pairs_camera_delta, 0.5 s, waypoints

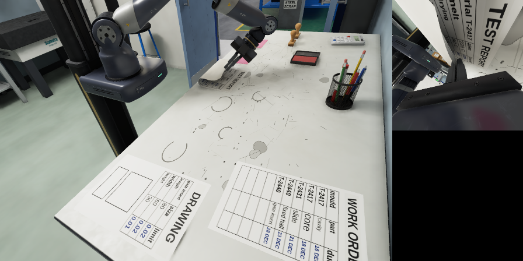R 137 -278 960, -66 68 32, 74 67 9, 2. Camera 480, -12 -76 -64

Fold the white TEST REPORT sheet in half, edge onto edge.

position x=+52 y=+23 z=-10 rotation rx=-3.0 ry=+3.4 rz=-4.6 grip=-2
